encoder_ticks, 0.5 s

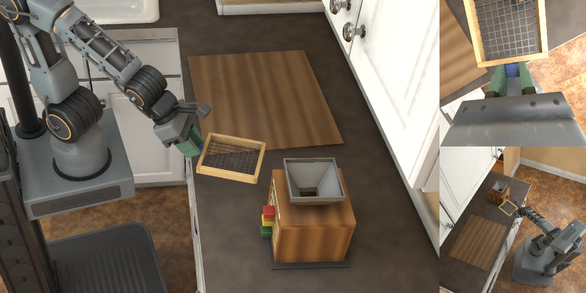R joints 48 -22 139 18 32 -28, 308 -226 138, 48 -29 -83, -52 -85 -1, 25. Torso joints 458. Base. Camera 42 -1103 1043, 25 67 -70, 95 -32 3
2589,1796,3626,2250,2408,1725,25,458,0,0,2048

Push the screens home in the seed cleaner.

2863,1958,3470,2461,2569,1234,0,458,0,0,2048
